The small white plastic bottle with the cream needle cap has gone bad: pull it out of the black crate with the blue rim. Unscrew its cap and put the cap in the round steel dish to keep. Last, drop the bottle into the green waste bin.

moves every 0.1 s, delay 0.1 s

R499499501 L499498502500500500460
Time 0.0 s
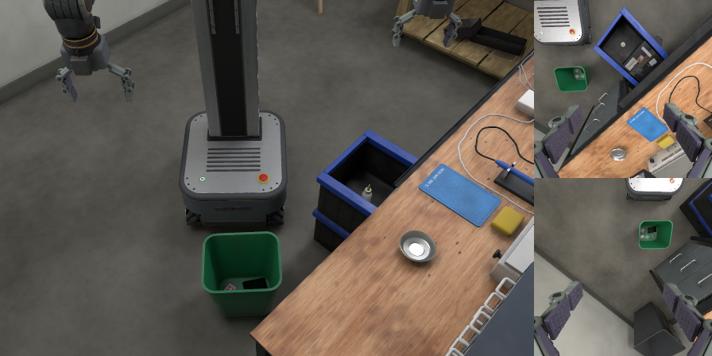C552 R411680444500600500600500501106e410637524 L587682490500600500600500501106e592577556

L499502505500504500460
L500509509500509500460
L500518514499515500460
L500524517499519501467
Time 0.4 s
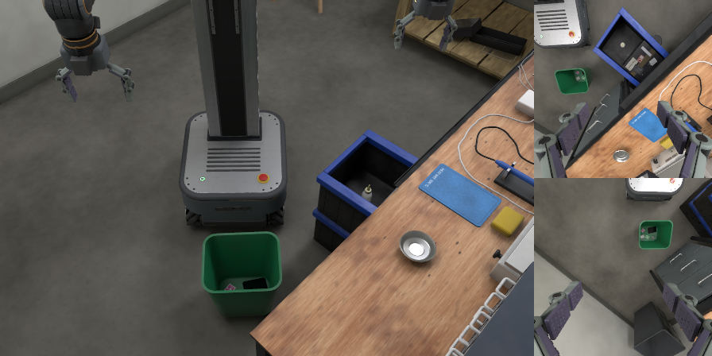C552 R411680443500600500600500501106e410636524 L588683491500600500600500496086e592580558

L500527519499522501500
L500529519500523500500
L500529519500523500500
L500529519500523500500
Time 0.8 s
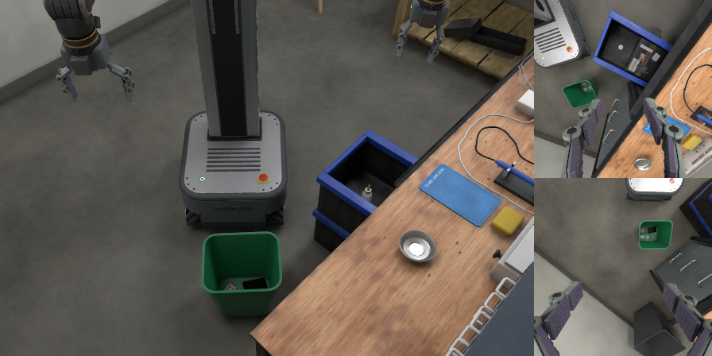C552 R411680444500600500600500501106e410636524 L588693497499600500596501472060e590590565

L500529519499523500500
L499529519499524500500
L499529519499524500500
L499529519500524499500
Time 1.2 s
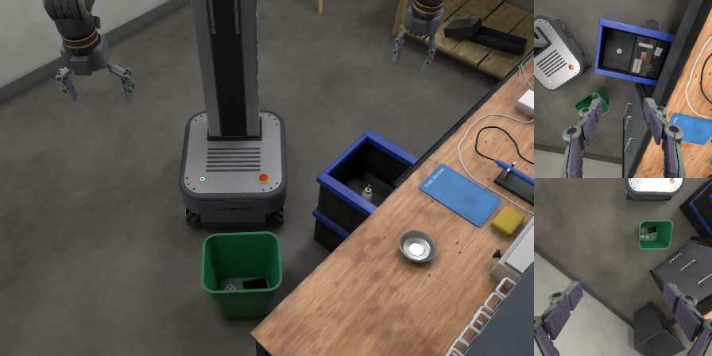C552 R411680443500600500600500501106e410636524 L588703502498600500585501448060e585600571

L499529519500523499500
L498530519500523499500
L498529518499523499500
L497530518499523499500
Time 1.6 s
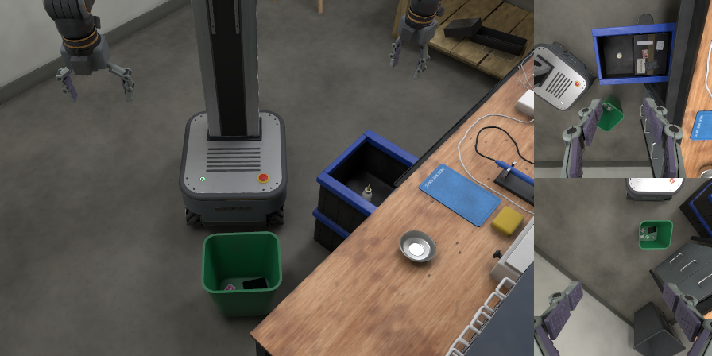C552 R411680444500600500600500501106e410636524 L588713508499600500569501427060e580609575

L497529519500523499500
L497528518500523499500
L497525516500521499500
L498521514500518499500
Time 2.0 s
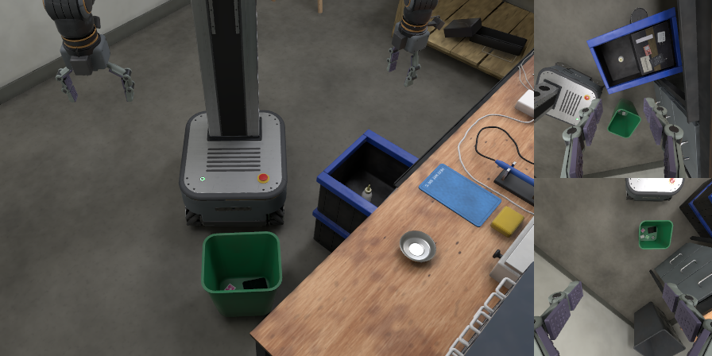C552 R411680444500600500600500501106e410636524 L588723514499600500548500412060e574616577

L498514510500512499500
L499507506
hold
hold
